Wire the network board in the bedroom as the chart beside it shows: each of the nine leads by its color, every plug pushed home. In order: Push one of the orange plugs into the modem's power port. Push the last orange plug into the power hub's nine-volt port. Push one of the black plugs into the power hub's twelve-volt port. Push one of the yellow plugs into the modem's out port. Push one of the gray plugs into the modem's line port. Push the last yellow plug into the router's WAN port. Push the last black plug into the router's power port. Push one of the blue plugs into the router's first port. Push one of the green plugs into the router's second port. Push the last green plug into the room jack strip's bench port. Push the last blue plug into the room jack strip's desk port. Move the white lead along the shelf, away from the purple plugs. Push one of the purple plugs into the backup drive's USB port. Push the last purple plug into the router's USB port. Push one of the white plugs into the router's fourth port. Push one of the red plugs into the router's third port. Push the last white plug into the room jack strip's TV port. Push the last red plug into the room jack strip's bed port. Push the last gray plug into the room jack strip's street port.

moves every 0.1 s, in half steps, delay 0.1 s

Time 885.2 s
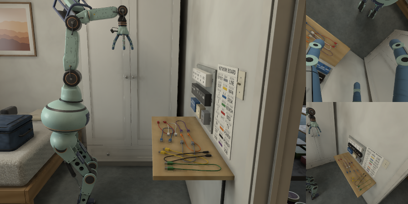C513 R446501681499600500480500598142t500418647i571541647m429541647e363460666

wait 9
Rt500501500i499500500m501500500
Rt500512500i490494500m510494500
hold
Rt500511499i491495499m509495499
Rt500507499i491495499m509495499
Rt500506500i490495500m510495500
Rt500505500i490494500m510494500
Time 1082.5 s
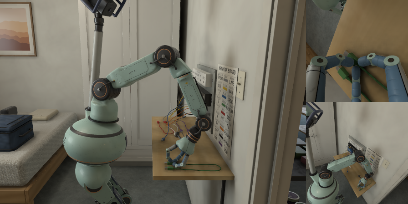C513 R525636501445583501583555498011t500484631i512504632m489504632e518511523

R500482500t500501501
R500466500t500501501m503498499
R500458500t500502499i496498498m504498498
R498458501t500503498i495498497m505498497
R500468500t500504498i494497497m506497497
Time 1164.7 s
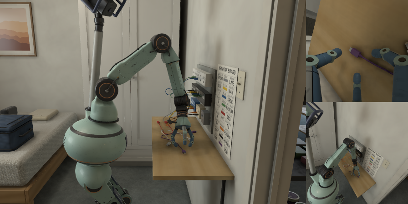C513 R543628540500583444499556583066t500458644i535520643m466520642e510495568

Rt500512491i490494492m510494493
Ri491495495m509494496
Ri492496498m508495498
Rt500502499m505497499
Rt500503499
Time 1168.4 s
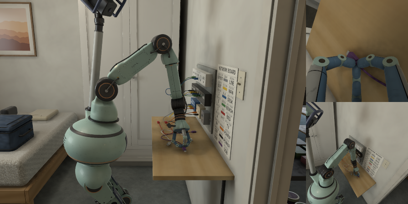C513 R542630536508583444488556582005t500488630i509504631m492503631e511495566

R500480500t500503499i492497496m508497496
R500490500t500503499i491497495m509497495
Rt500503499i490497494m510497494
Rt500504498i489496493m511496493
Rt500504498i488496492m512496492
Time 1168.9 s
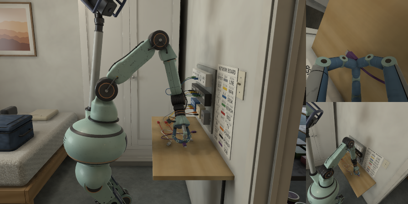C513 R542625536508583444488556582002t500491630i509502632m492502632e507491565

R500496500t500505497i487495491m513495491
R500476493497498499500m513495490
R498452487492496498500t500506496i486494489m514494489
R498422479488496496500t500507496i485494489m515494489
R497398473483494497500i484494488m516494488
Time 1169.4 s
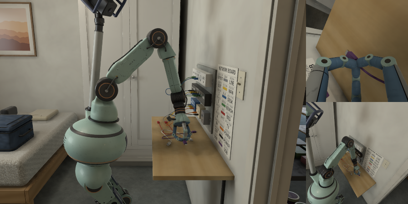C513 R542620534509581442487558580001t500491630i508502632m492502632e504488565

R497388471481494496500t500508495i484493487m516493487
R496386469481494496500t500509494i483493486m517492486
R496386469482494495500i482492485m518492485
R495386470482494495500
R495386470479494494500t500510493i481492484m519491484
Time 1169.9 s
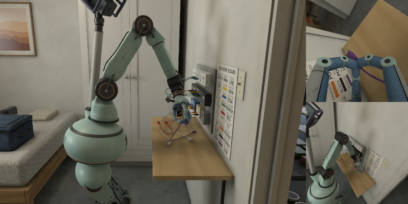C513 R542590526517571432485570570001t500492631i508502633m492502633e484472561

R495386470479494494500
R494388473479494494500
R494386473479494494500
R493386471479494494500
R493384471478494493500i480491483m520491483
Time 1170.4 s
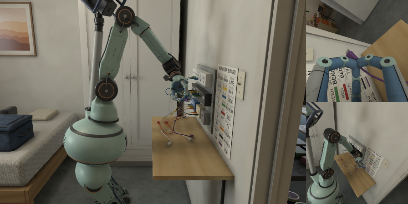C513 R540559519525557422485582556000t500492631i508502633m492502633e462463557

R491390475478496493500
R491392475477496494500
R490398478477496494500
R491408479478496493500
R492416481481496493500
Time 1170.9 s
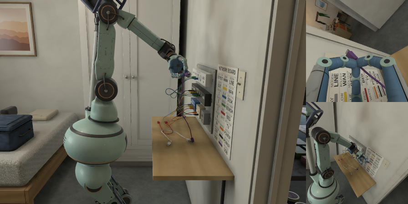C513 R538529511532540414488592538000t500492631i508502634m492502634e443460553

R492424484481496493500
R492438488482498495500
R493448490483498497500
R494456492486498497500
R494464494488500496500
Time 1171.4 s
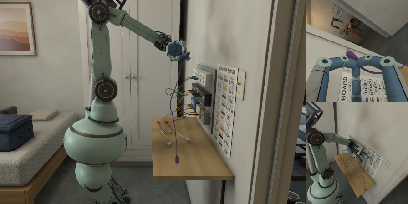C513 R536509507536524410492597523000t500492631i508502634m492502634e434460552

R497474495491500497500
R499484498
R499492498497500499500
hold
R500500500
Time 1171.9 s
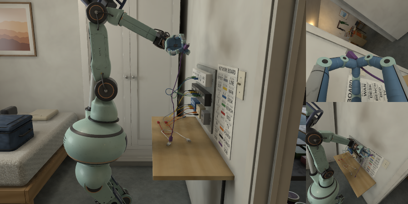C513 R535502506537517409493598516000t500492631i508502634m492502634e431460552

hold
hold
hold
hold
hold
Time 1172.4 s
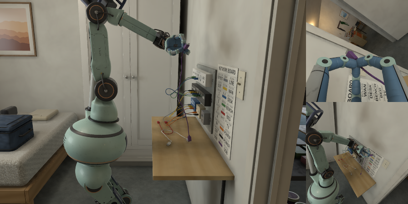C513 R535502506537517409494599516000t500492631i508502634m492502634e431460552

hold
hold
hold
hold
hold
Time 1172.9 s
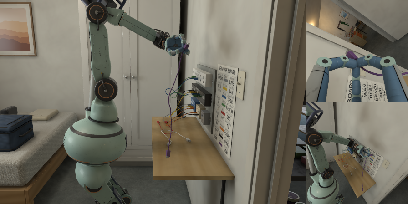C513 R535502506537517409494599516000t500492631i508502634m492502634e431460552

hold
hold
hold
hold
hold
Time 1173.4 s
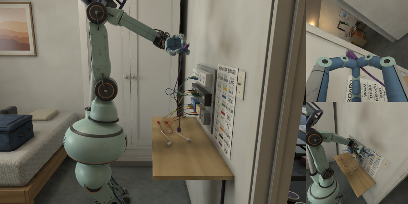C513 R535502506537517409494599516000t500492631i508502634m492502634e431460552

hold
hold
hold
hold
hold
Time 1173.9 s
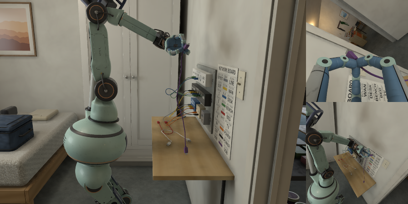C513 R535502506537517409494599516000t500492631i508502634m492502634e431460552

hold
hold
hold
hold
hold
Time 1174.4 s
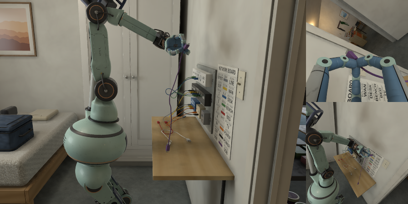C513 R535502506537517409494599516000t500492631i508502634m492502634e431460552

hold
hold
hold
hold
hold
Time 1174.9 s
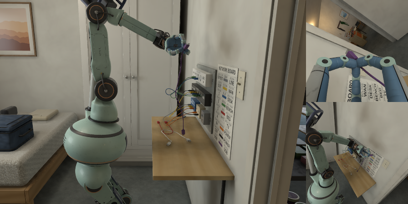C513 R535502506537517409494599516000t500492631i508502634m492502634e431460552

hold
hold
hold
hold
hold
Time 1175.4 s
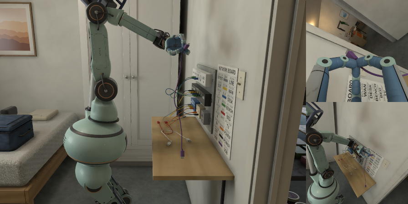C513 R535502506537517409494599516000t500492631i508502634m492502634e431460552

hold
hold
hold
hold
hold
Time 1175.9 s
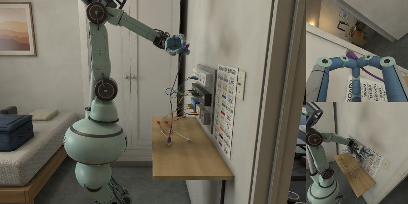C513 R535502506537517409494599516000t500492631i508502634m492502634e431460552

hold
hold
hold
hold
hold
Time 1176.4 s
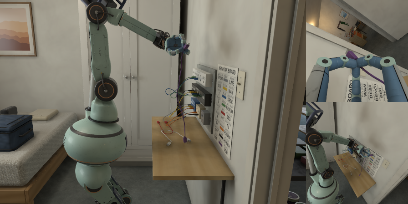C513 R535502506537517409494599516000t500492631i508502634m492502634e431460552

hold
hold
hold
hold
hold
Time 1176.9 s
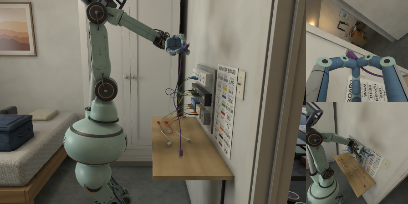C513 R535502506537517409494599516000t500492631i508502634m492502634e431460552

hold
hold
hold
hold
hold
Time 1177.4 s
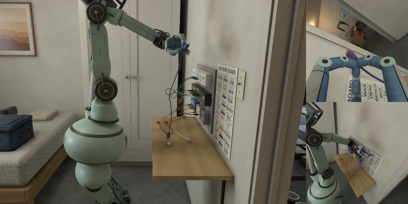C513 R535502506537517409494599516000t500492631i508502634m492502634e431460552

hold
hold
hold
hold
hold
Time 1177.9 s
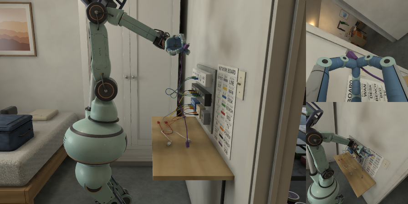C513 R535502506537517409494599516000t500492631i508502634m492502634e431460552

hold
hold
hold
hold
hold
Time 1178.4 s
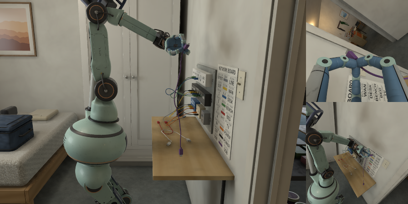C513 R535502506537517409494599516000t500492631i508502634m492502634e431460552

hold
hold
hold
hold
hold
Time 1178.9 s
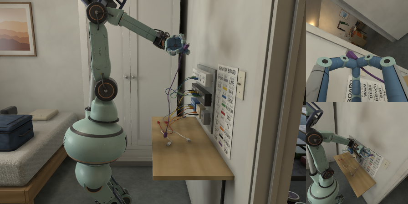C513 R535502506537517409494599516000t500492631i508502634m492502634e431460552

hold
hold
hold
hold
hold
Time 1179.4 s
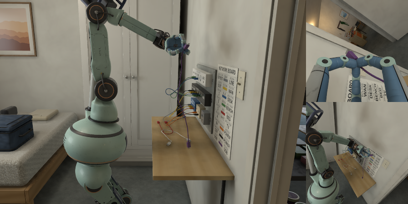C513 R535502506537517409494599516000t500492631i508502634m492502634e431460552

hold
hold
hold
hold
hold
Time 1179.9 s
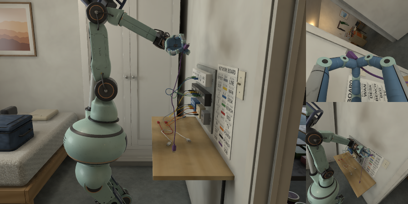C513 R535502506537517409494599516000t500492631i508502634m492502634e431460552

hold
hold
R500524500
R501552502
R503578515
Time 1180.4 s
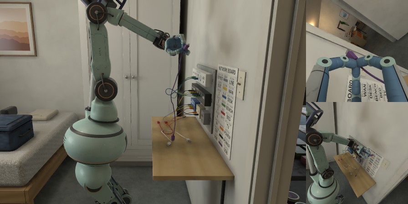C513 R535504506537517409494599516000t500492631i508502634m492502634e432460552

R502594535
R500598558
R501592574
R501588581503500501500
R504588582504498502500
